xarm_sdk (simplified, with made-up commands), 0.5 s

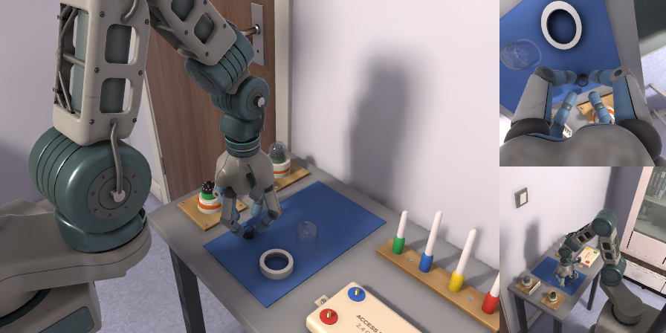R 463 -64 44, 0 0 -100, -28 96 0, 38, tips 0 -29 158, 29 0 158, 0 29 157, -29 0 157. Camera 75 -551 591, 52 64 -56, 75 -66 -4
arm.set_servo_cartesian([463.3, -64.3, 43.6, 179.9, 0.1, -163.6])
arm.set_gripper_position(203)
arm.move_thumb(0.0, -28.6, 157.7)
arm.move_index(29.4, 0.0, 157.9)
arm.move_middle(0.0, 28.8, 157.5)
arm.move_ring(-29.0, 0.0, 157.4)

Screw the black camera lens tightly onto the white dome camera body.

arm.set_servo_cartesian([463.4, -64.3, 19.0, 179.9, 0.1, -163.7])
arm.set_gripper_position(150)
arm.move_thumb(0.0, -22.6, 157.7)
arm.move_index(23.4, 0.0, 157.9)
arm.move_middle(0.0, 23.8, 157.5)
arm.move_ring(-24.0, 0.0, 157.4)
